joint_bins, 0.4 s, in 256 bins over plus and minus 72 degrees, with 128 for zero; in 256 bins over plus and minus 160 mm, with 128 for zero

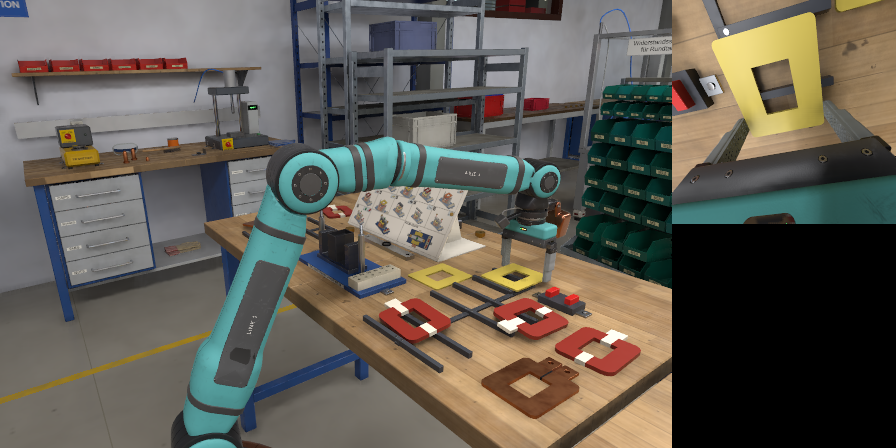R joints 31 19 82 0 79 -14, 733 -404 25, 0 0 -100, 29 96 0, 103. Base. Camera -354 -732 495, 72 62 -31, 64 -77 -3

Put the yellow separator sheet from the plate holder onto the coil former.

128 128 127 128 129 128 217 128 128 128
